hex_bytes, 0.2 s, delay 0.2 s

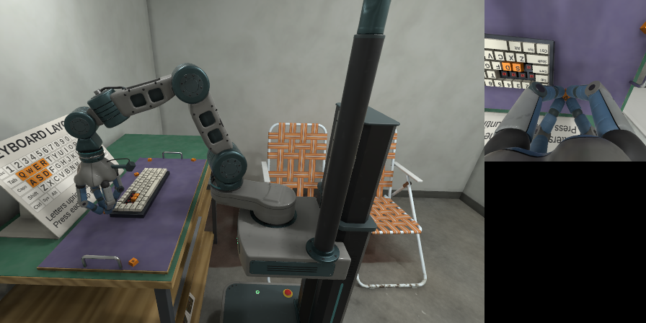R -402 454 610, 0 100 0, -65 -1 -76, 11, tips 0 -15 158, 16 0 157, 0 16 157, -15 0 157. Base. Camera 529, 1 43 90, 100 -2 0

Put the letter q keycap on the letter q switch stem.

7FC6C78157FA811526FFF800800800800800800800800800800800800800800800
